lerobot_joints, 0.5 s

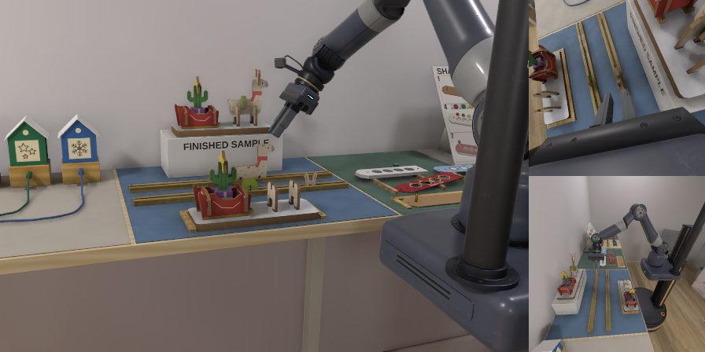R joints -7 50 69 41 63 80, 599 194 127, 1 58 -81, 100 -4 -1, 17. Torso joints 534. Base. Camera -540 629 371, 90 -32 -28, -33 -94 3
{"j1.pos": -6.8, "j2.pos": 49.6, "j3.pos": 68.9, "j4.pos": 40.5, "j5.pos": 62.5, "j6.pos": 79.7, "grip.pos": 15, "t1.pos": 534.3, "forward.pos": 0.0, "left.pos": 0.0, "turn_left.pos": 0.0}

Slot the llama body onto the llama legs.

{"j1.pos": -6.8, "j2.pos": 51.6, "j3.pos": 65.5, "j4.pos": 39.2, "j5.pos": 64.3, "j6.pos": 79.1, "grip.pos": 15, "t1.pos": 534.4, "forward.pos": 0.0, "left.pos": 0.0, "turn_left.pos": 0.0}
